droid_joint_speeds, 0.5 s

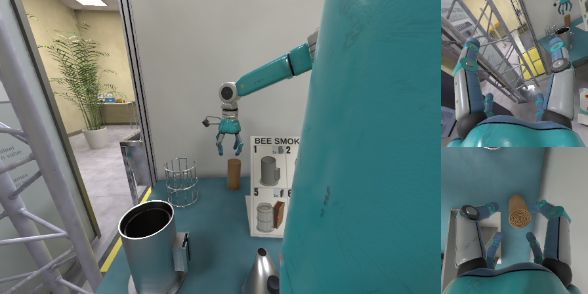R joints 36 91 -57 86 -86 65 -73, 388 -605 183, 4 -3 -100, -23 -97 2, 69, tips 0 -41 123, 41 0 123, 0 41 123, -41 0 123. L joints -6 42 46 113 -60 84 -121, 338 427 422, 56 -82 -14, -78 -57 26, 126, tips 0 73 123, 73 0 123, 0 -73 123, -73 0 123. Torso joints 573. Base. Head -60 20. Camera 122 -81 408, 47 -81 -34, -87 -50 0

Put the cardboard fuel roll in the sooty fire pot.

[-0.08, -0.03, -0.01, -0.22, 0.14, 0.01, -0.32, 0.45, 0.000, 0.000, 0.000, 0.000, 0.000, 0.000, 0.000, 0.000, 0.000, 0.000, 0.000, 0.000, 0.00, 0.00, 0.00, 0.00, 0.00, 0.00, 0.00, 0.00, 0.000, 0.000, 0.000, 0.000, 0.000, 0.000, 0.000, 0.000, 0.000, 0.000, 0.000, 0.000, 0.000, 0.000, 0.000, 0.000, 0.00, 0.00]
